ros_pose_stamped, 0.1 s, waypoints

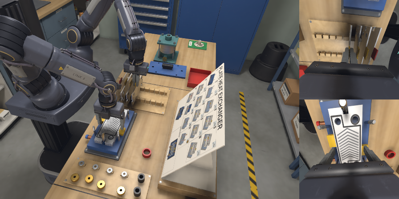R 391 -214 68, -1 0 -100, 100 0 -1, 92. L 427 42 105, -1 0 -100, -100 0 1, 3. Base. Camera 668 -753 756, -15 72 -67, 97 24 4
right_pose: {position: {x: 0.3906, y: -0.2138, z: 0.0679}, orientation: {x: -0.707, y: -0.707, z: 0.003, w: 0.005}}
right_gripper: {position: 0.0922}
left_pose: {position: {x: 0.4270, y: 0.0419, z: 0.1053}, orientation: {x: 0.707, y: -0.707, z: -0.001, w: 0.003}}
left_gripper: {position: 0.0032}
base: {forward: 0.0000, left: 0.0000, turn_left: 0.000}

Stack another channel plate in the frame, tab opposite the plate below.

right_pose: {position: {x: 0.3907, y: -0.2144, z: 0.0848}, orientation: {x: -0.707, y: -0.707, z: -0.001, w: 0.000}}
left_pose: {position: {x: 0.4271, y: 0.0412, z: 0.1234}, orientation: {x: 0.711, y: -0.703, z: -0.003, w: 0.007}}
left_gripper: {position: 0.0002}
base: {forward: 0.0006, left: 0.0006, turn_left: -0.001}
